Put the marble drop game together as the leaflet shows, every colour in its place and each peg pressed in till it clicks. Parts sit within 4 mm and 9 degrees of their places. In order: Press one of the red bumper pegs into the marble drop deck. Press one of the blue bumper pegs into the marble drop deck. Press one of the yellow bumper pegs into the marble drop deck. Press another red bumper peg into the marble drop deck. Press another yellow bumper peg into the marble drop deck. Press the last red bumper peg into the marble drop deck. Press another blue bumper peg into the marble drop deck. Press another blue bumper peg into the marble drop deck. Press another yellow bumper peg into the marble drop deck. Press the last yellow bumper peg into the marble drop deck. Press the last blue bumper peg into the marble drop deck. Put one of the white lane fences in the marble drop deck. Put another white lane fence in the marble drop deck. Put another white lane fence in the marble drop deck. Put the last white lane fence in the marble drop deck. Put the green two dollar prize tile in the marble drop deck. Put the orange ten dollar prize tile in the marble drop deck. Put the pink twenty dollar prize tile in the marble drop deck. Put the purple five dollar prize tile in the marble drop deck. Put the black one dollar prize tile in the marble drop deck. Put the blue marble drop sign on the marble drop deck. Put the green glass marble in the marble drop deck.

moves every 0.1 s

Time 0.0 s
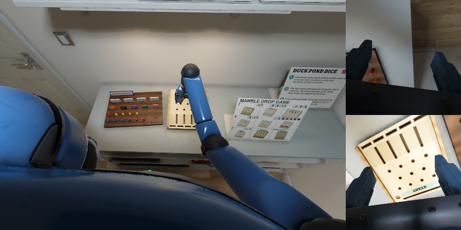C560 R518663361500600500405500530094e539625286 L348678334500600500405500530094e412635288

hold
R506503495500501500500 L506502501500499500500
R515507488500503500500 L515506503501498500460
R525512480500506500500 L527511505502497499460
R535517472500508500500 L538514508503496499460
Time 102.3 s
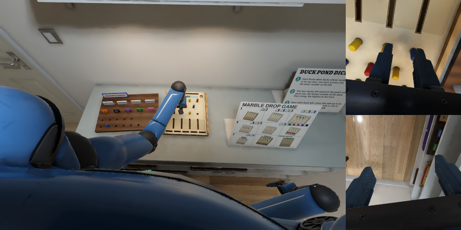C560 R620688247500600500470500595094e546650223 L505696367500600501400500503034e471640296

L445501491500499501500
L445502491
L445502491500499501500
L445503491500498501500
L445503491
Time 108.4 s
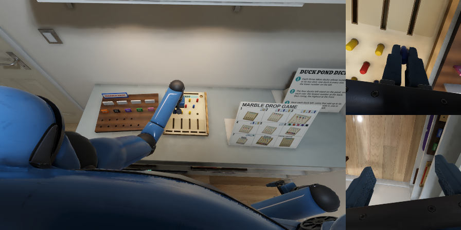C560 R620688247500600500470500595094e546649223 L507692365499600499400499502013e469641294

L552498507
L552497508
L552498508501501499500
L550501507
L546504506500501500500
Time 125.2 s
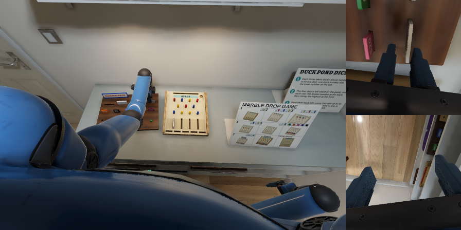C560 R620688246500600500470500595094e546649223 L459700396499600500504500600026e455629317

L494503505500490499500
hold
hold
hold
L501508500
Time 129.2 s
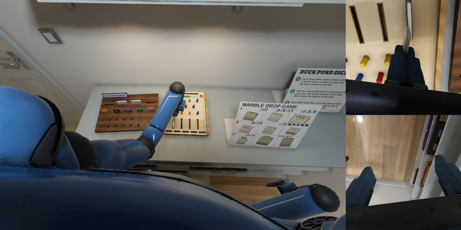C560 R619688247500600500470500595094e546649223 L506690359500600500404499528005e469643290

L521503483500482500500
L519506485500484500500
L513509489500490499500
L508512494500495499500
L503508497
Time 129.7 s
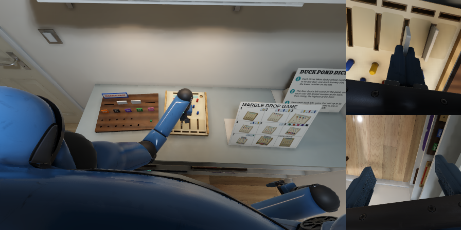C560 R619688247500600500470500595094e546649224 L515694352500600500400500504005e470644286

L501502500
hold
hold
L498509501
L497517501
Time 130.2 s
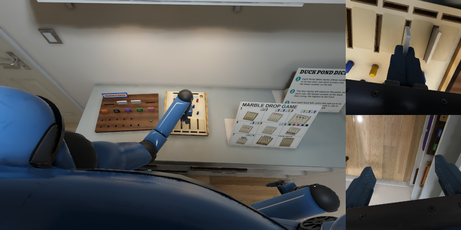C560 R619688247500600500470500595094e546649223 L515696353500600500400500504005e470644286

L498518501
L499515500
L500513500
L500512500
L500511500
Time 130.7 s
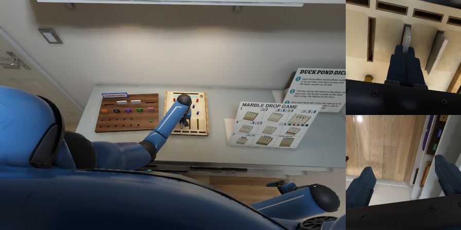C560 R620688247500600500470500595094e546649223 L514705353500600500400500504005e470644286

L500511500
L500507500
hold
hold
L500500500
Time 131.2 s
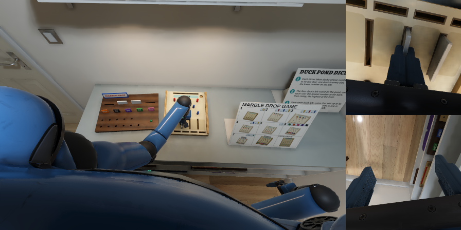C560 R620688247500600500470500595094e546649224 L514707353500600500400500504005e470644287

hold
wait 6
L500500500500500500517
hold
hold
hold
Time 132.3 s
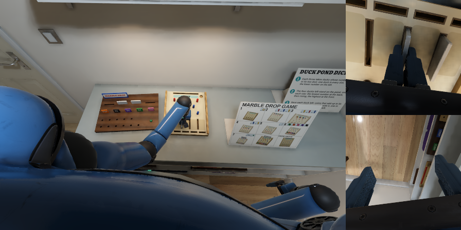C560 R620688247500600500470500595094e546649223 L514707353500600500400500504016e470644286

hold
hold
L500497500
L499487500
L496479502500502500504
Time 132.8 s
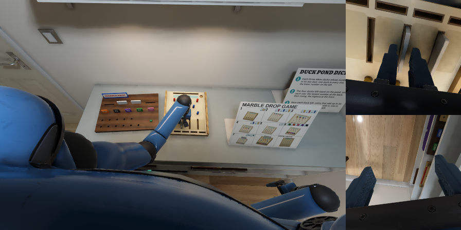C560 R619688247500600500470500595094e546649223 L514704353500600500400500504022e470644286

L486478507500508500500
L475482513500513500500
L467488517499516500500
L464493519499518500500
L467496518500518500500
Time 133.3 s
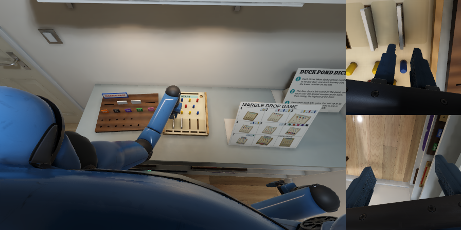C560 R620688247500600500470500595094e546649223 L499696361501600500405501532026e466644288

L470498517500519501500
L468500517500519501500
L466501518501518500500
L468502517501517500500
L471502515500517501500
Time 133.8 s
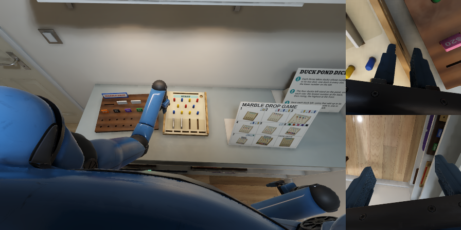C560 R620688247500600500470500595094e546649223 L481697371500600500421500562026e461643293

L471502515500517501500
L470502517500518500500
L466502518500519500500
L463502520501519500500
L459503522500518500500
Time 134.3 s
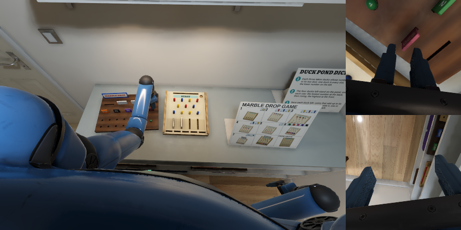C560 R619688247500600500470500595094e546649223 L463698381501600500448501585026e456640300

L457503523500518501500
L459503521501519501500
L463502520501518500500
L463502520500517500500
L464502519500517501500
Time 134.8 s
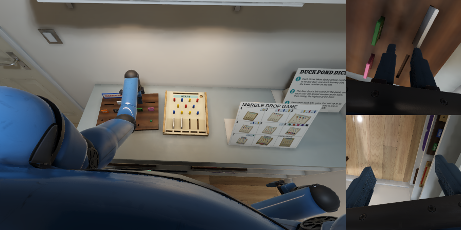C560 R619688247500600500470500595094e546649223 L441700392500600499479501598026e448632312

L470503516501516501500
L479503511501513500500
L490502505500507500500
L497500501
hold
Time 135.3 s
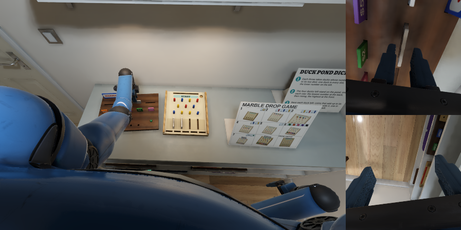C560 R620688246500600500470500595094e546649223 L433701396500600500495500600026e444627319

hold
hold
L500501500
L500508500
L500515500
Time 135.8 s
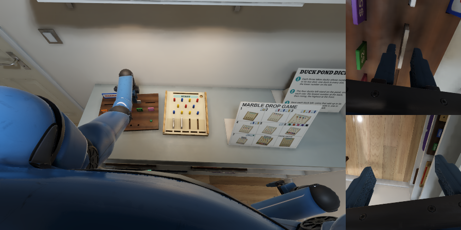C560 R620688247500600500470500595094e546649223 L433704396500600500495500600026e444626319

L500516500
L500513500501500500500
L500507500
hold
hold
L500500499500500500474
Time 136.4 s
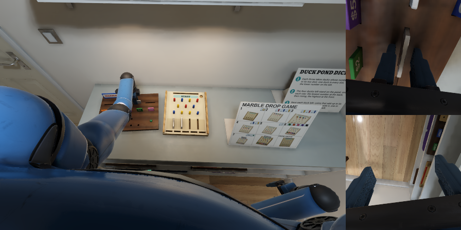C560 R620688247500600500470500595094e546649223 L433708396500600500495500600026e444625321

hold
L500500500
hold
hold
hold
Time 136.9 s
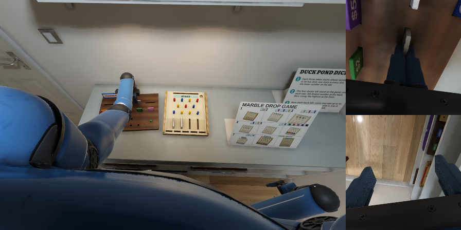C560 R620688247500600500470500595094e546649223 L433709396500600500495500600005e444625321

L500498500
L501488500
L503478499
L513474494500495500500
L523476488499489500500
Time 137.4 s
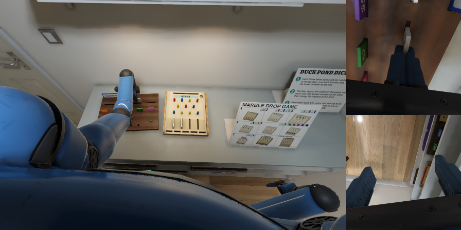C560 R620688246500600500470500595094e546649223 L436701395500600501492499600005e445629316

L529482485499485500500
L532487485500483500500
L536491483500482500500
L539493481499482499500
L543494479499483499500
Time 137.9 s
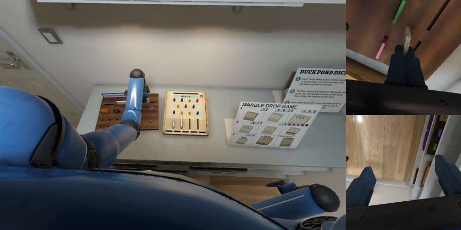C560 R619688247500600500470500595094e546649223 L454693386500600500461500592005e453637306

L546495478500483500500
L547495478500483500500
L546495478500483499500
L541496481500483499500
L535497484499483500500
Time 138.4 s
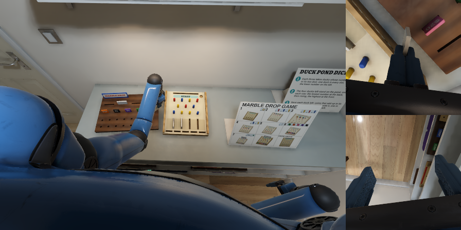C560 R619688247500600500470500595094e546649224 L479691375500600501434499575005e461641297

L531498486499482500500
L529498486500482499500
L534499484500483499500
L540499481500483500500
L544499479500482500500
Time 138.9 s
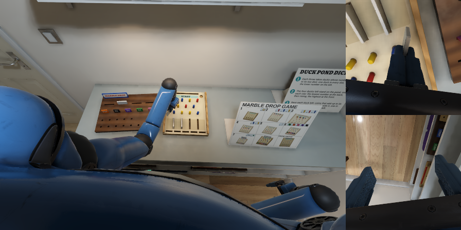C560 R620688247500600500470500595094e546649223 L498690366499600500413499549005e467642293

L544500479500482499500
L541500481500482499500
L539500482500482499500
L538502482500482499500
L535505483499483500500
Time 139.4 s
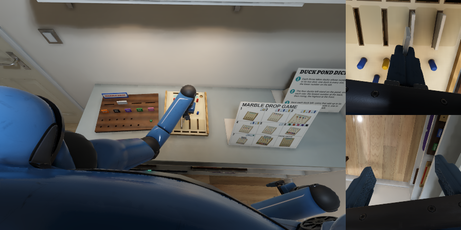C560 R620688247500600500470500595094e546649223 L520691355500600501401500516005e474641290

L524509488499489500500
L513512494500494499500
L505508498
hold
hold
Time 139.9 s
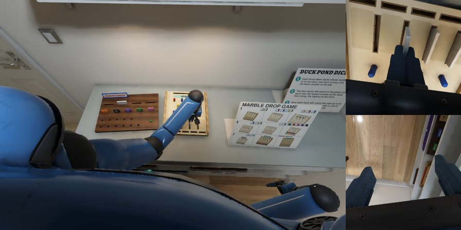C560 R619688247500600500470500595094e546649223 L528695352500600500400500504005e477641290

hold
L500509500
L500517501500500501500
L500518501
L500514500
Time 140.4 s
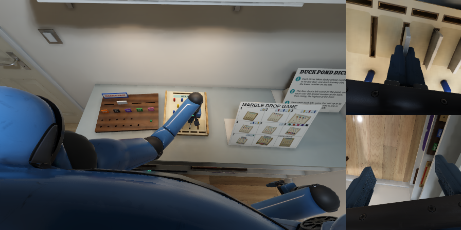C560 R619688247500600500470500595094e546649223 L528700352499600500400499504005e477640290

L500512500
L500512500
L500512500
L500511500
L500507500
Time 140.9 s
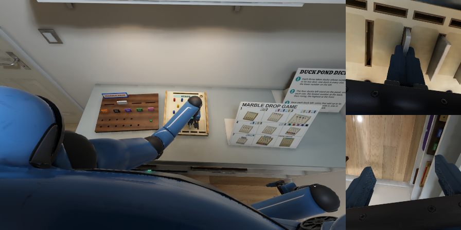C560 R619688247500600500470500595094e546649223 L528707352499600500400499504005e478640290

hold
hold
L500500500
hold
hold
hold
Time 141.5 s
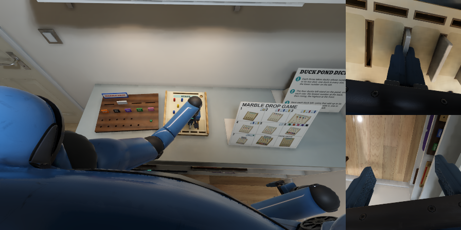C560 R619688247500600500470500595094e546649223 L528707352499600500400499504005e478640290

L500500500500500500517
hold
hold
hold
hold
hold
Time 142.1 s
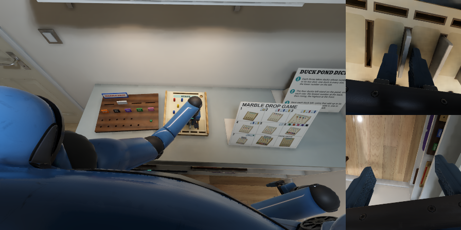C560 R619688247500600500470500595094e546649223 L528707352499600500400499504022e478640290

L499495500
L498485500
L491479502500502500504
L476480508500508500500
L462484513500514500500
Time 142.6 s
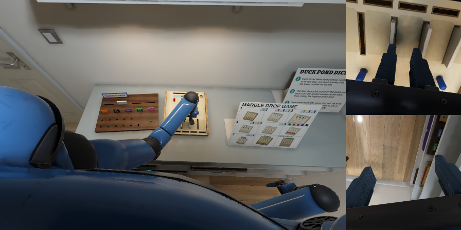C560 R619688247500600500470500595094e546649224 L520699355500600500401500513026e475641290

L453489517500516500500
L451493518500516500500
L453496517500517500500
L455498516500518501500
L455500516500518501500
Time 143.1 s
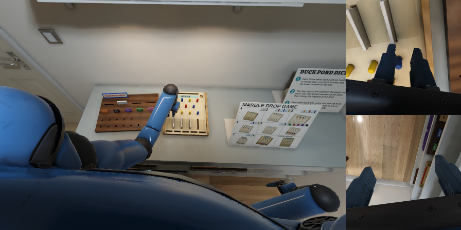C560 R620688247500600500470500595094e546649223 L495696364500600500410500544026e465643290

L455500516500518501500
L457501516500516501500
L458502515500515500500
L459502515500517500500
L458502515500518501500
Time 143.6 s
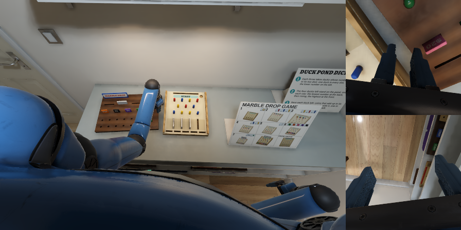C560 R620688247500600500470500595094e546649223 L471697372500600500429500570026e459643293

L454502516500518501500
L451502518500518500500
L450502518501516500500
L449502518501515501500
L449502518500515501500
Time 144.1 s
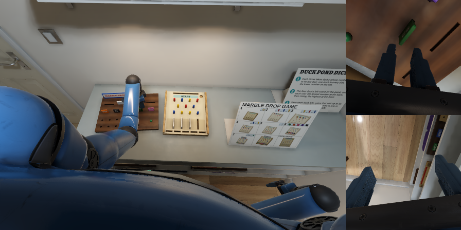C560 R620688247500600500470500595094e546650223 L444699382500600500454500589026e450639301

L449502518500516501500
L450502518500517500500
L450502518500517500500
L450502518501516501500
L455502516501515501500
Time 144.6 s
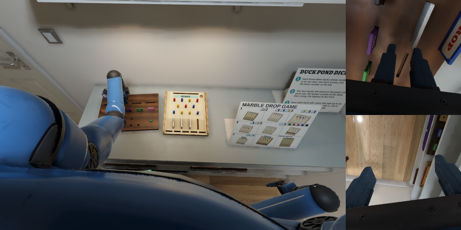C560 R620688246500600500470500595094e546649223 L416700392500600500484500599026e438629315

L467502512500512500500
L479502508500509500500
L491501504501505501500
hold
hold
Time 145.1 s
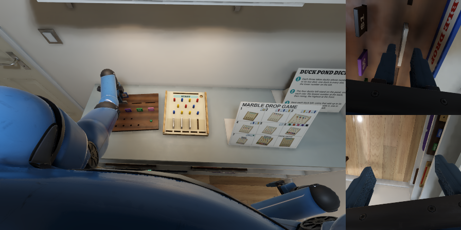C560 R620688247500600500470500595094e546649223 L408701395500600500495500600026e432622321

hold
L500508499
L500516499
L500517499500499500500
L500514500
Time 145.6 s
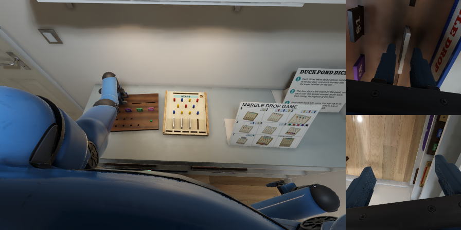C560 R620688246500600500470500595094e546649223 L409707395500600500494500600026e432620323

L500508499
hold
hold
L500500500500500500474
hold
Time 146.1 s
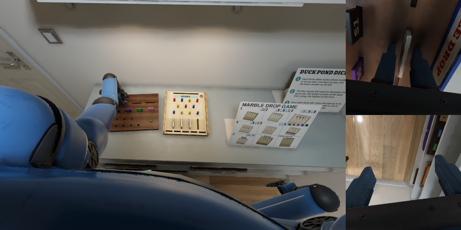C560 R620688247500600500470500595094e546649224 L408708395500600500494500600026e431618325

hold
hold
hold
hold
hold
hold
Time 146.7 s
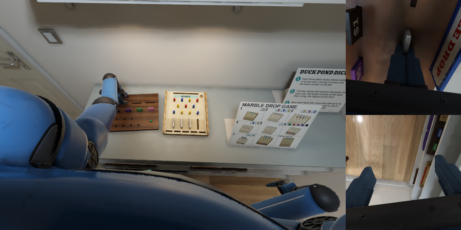C560 R620688247500600500470500595094e546649223 L408708395500600500494500600005e431618325

L500497500
L500488500
L504478499500499500500
L518474494500494499500
L533476489499489499500
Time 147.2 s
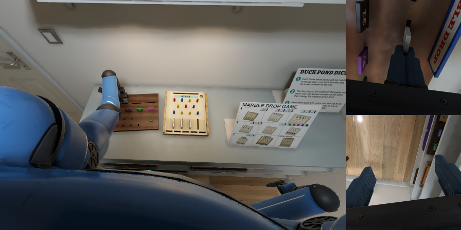C560 R620688246500600500470500595094e546649223 L412700394500600501490499600005e434625318

L542482486499486500500
L546487485500483500500
L549492484500482500500
L551494484499483499500
L552495484499485499500
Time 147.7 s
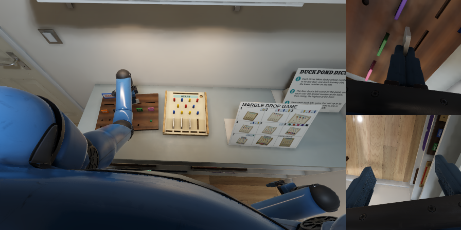C560 R619688247500600500470500595094e546649223 L437694385500600500461500592005e446636306

L552495483500486500500
L553496483500487500500
L553497483499488499500
L553497483499487499500
L552497483500485499500
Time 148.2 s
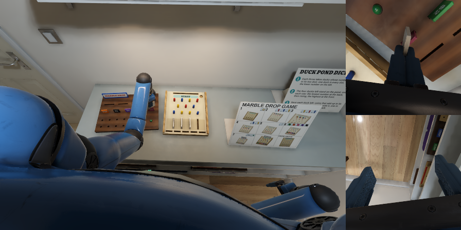C560 R619688247500600500470500595094e546649223 L466691376500600500439500579005e456641297

L548497484500483500500
L545497486500482500500
L545497486500482499500
L546498485500483499500
L548499484500484499500
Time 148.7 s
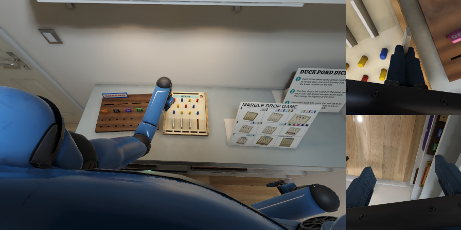C560 R620688247500600500470500595094e546649223 L492690368500600500416500555005e465642293

L551499483500485499500
L552499483499485500500
L552499483499484500500
L552499484500483499500
L552500483500483499500
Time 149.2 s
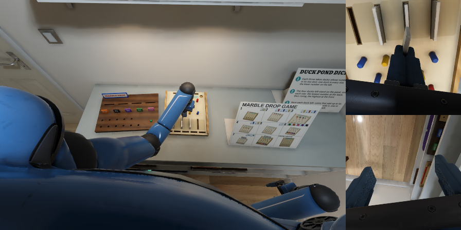C560 R619688247500600500470500595094e546649223 L520690359500600500404500527005e475640293

L551502483500484499500
L547504485500485500500
L534509489500489500500
L518512494500494499500
L507509498500497499500
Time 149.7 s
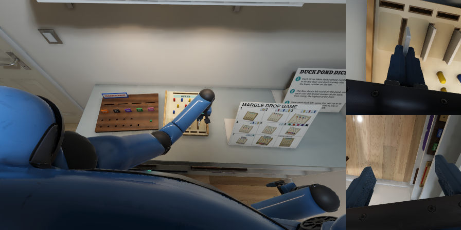C560 R619688247500600500470500595094e545649223 L541694352499600500400499505005e485636294

hold
hold
hold
L499509499
L499517499500501500500
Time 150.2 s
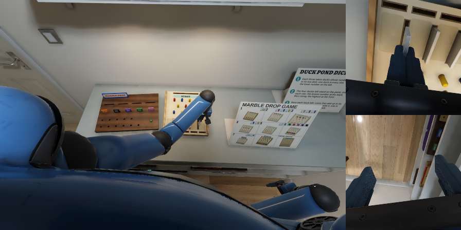C560 R620688247500600500470500595094e546649224 L541696352500600500400500504005e486636294

L499518500
L499515500
L499513500
L500512500
L499512500
